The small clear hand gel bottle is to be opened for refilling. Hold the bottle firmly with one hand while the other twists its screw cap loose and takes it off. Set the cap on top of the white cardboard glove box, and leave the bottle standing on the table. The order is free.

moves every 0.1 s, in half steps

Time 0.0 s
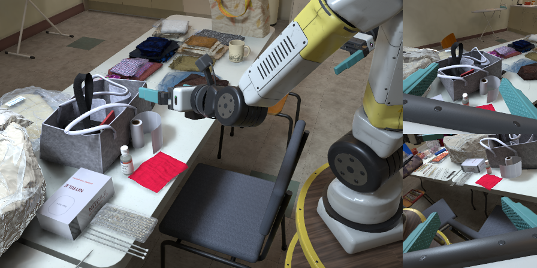C536 R595626511418542461464515592110e666539473 L477608444440529575580525555110e573523373

R501498497500500500460 L501498497500500500460
R491504493500502500460 L498502501492504506460
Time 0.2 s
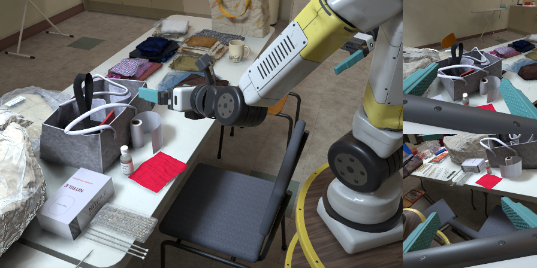C536 R594626511418542461464515592110e666539473 L477608444440529575580526554110e573523373

R475510487502504499460 L492508508480508515460
R447522477502506499500 L484516518462516527500
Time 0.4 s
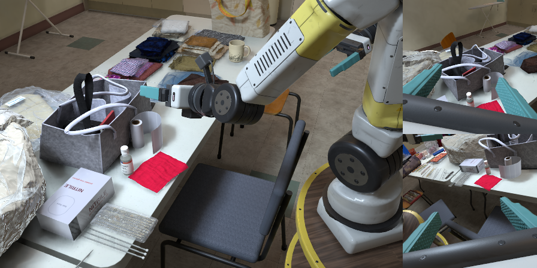C536 R590628510417543463466514593095e665539473 L476610445441532574580537547087e572522375

R418532466504508498460 L476524526441526539460
R399540459504510498479 L470528531429536548474
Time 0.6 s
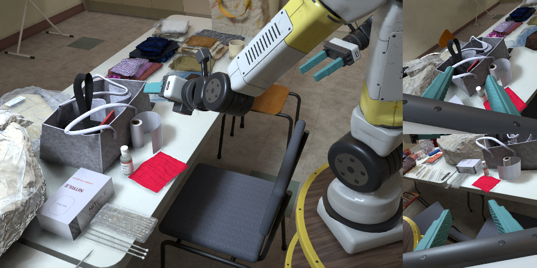C536 R580632506417543466468513594064e662539473 L473613449444541572576560526050e570522378

R391544456504512498500 L469532533424544550500
R390546456504512498500 L468534536422550551500
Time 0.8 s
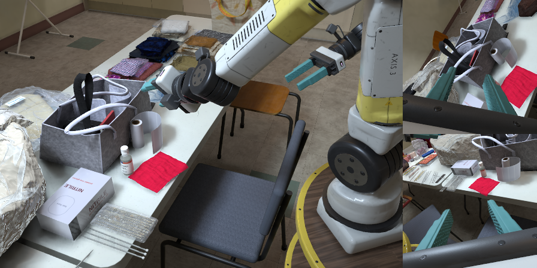C536 R567637501415544470473512595064e658539474 L469617453447551568564576492050e567522383

R390546456506512498500 L469534533424554550500
R388546457506514499500 L469534533427560547500
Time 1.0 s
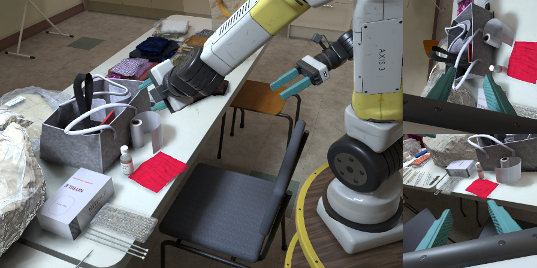C536 R555642496415545475477511597064e652541475 L465621457451561562543579457050e563522389

R387548460504514500500 L470536532430564544500
R387548462504512498500 L470538531431568541500
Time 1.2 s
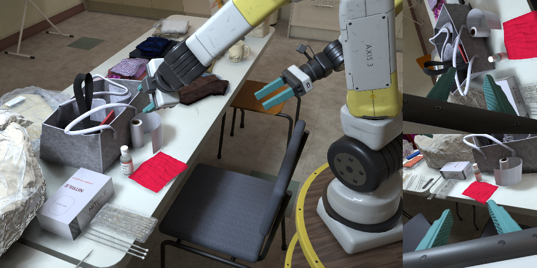C536 R542648492414546479482510598064e646544478 L461625461455569557515568429050e558523396

R386548462504512498500e418536516 L472538532433574538500
R386548464504514498500 L474538531436578534500
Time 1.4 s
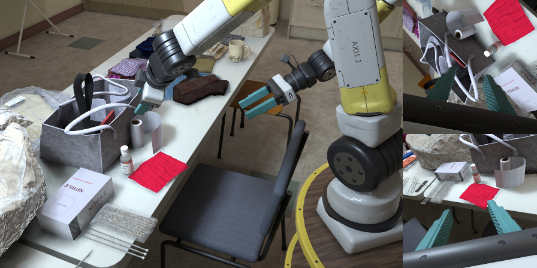C536 R529654488413547483486509599064e637548480 L458629465461577550483548414050e554525404

R387548466506514499500 L475540528439580531500
R386550469506514499500 L474540526442584527500
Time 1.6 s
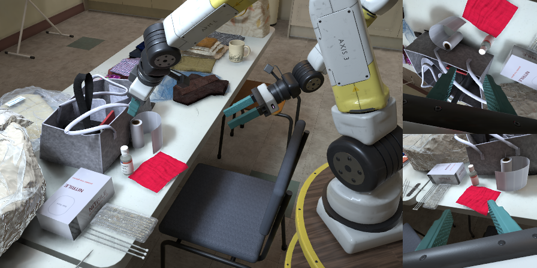C536 R519658485413547487490508599064e626553480 L455633467465582545459530414050e549528412

R385550471504514500500 L476542526444588522500
R385550476504514500500 L477544523447590519500
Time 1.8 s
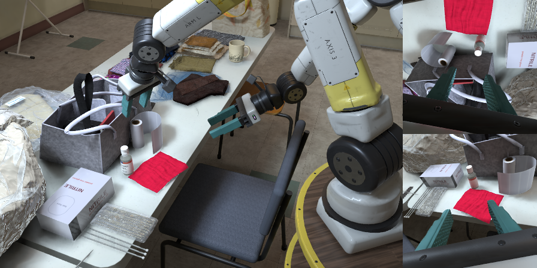C536 R503665481413548493496506600064e614558479 L452639471474590535424503435050e544533420

R386552479504514500500 L479546522453592516500
R387550481504514500500 L483546521457592512500e450556561
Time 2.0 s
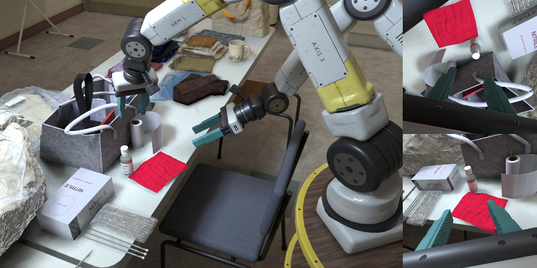C536 R491672479413548498500505600064e602564474 L449645474480594527406489467050e538538427

R390550487504514500500 L486548517459590507500
R396546491504512500500 L489546516464588503500
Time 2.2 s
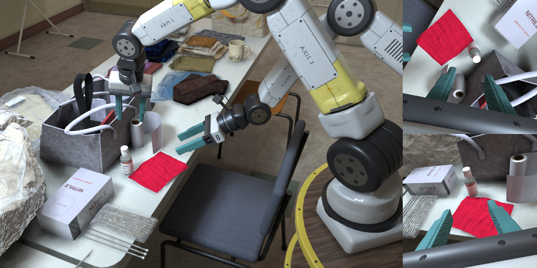C536 R478678478413549502505504600064e592571469 L447650476486597518401485503050e533544433

R404544494504512500500 L491544508471584499500
R412540499505510502500 L495542504477576497500
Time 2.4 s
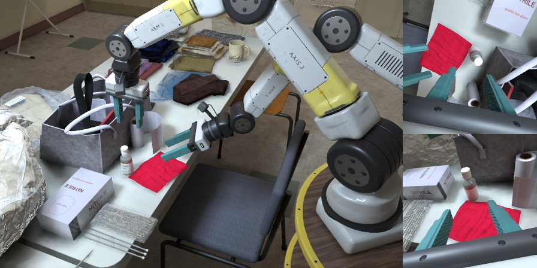C536 R468683477413549506508502600064e584579464 L446655477492599511407488535050e527550436

R422536501505510502500 L499538503481568495500
R437530506504508500500 L501530502484558494500
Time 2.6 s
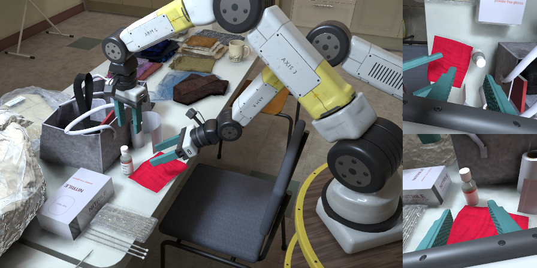C536 R460687477413549509511501599064e578586460 L446660477496600506419494558050e523556438

R448522505503506501500 L502524499487546495500
R464516507501506502500e474544476 L504518498492532497500
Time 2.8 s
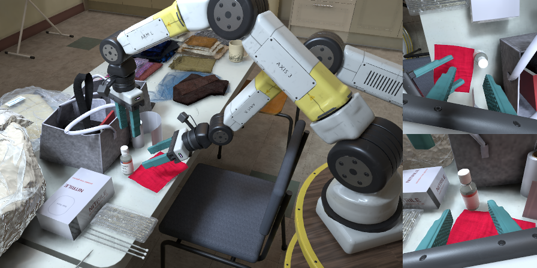C536 R455689478414549511513500599064e574592457 L445662477498600502427497568050e521559439

R477510503e481530476 L504510500497520497500
R488502503503502501500e489520485 L501502497497512499500
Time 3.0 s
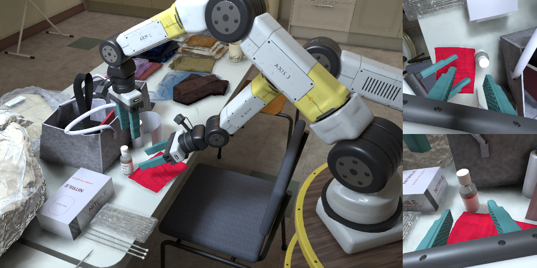C536 R452691478414549512514500599064e572595454 L446663477500600500434500575050e519561440

L504500498
hold
